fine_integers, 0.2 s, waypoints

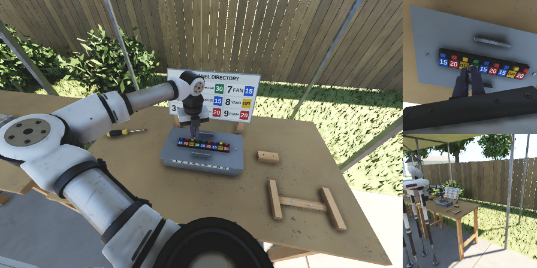R 669 121 143, 1 0 -100, 43 -90 0, 8. Base. Head 10 46. Camera 249 14 584, 69 12 -72, 18 -98 0
66919,12050,14302,30618,6856,75,767,0,0,0,1798,7992

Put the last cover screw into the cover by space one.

66417,18162,14202,30506,7249,76,29,-1,-8,0,1791,7991
